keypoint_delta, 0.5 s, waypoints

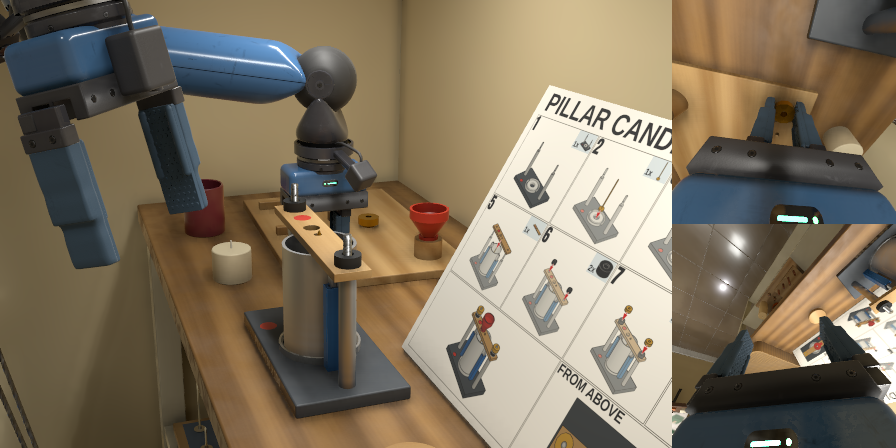R -125 172 523, 24 97 -6, 37 -3 93, 94. L -15 379 974, -1 100 0, -95 -1 -31, 27. Base. Camera 1254, 0 32 95, 100 0 0

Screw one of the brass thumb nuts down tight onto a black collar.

R500500499501501502498500502 L513437464527500508476500491 B500500500
